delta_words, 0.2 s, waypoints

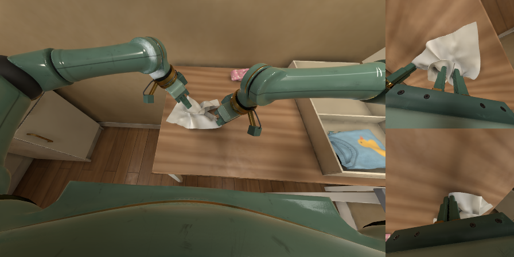R 103 414 233, -25 96 9, -84 -17 -52, 2. L -24 398 305, 42 91 -2, -51 26 82, 18. Base. Head 3 64. Camera 460, 0 90 44, 100 0 0

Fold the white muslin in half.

R right 0 close 2 L left 6 up 9 near 1 tipaway 1 cw 3 tipleft 2 open 10 B500500500
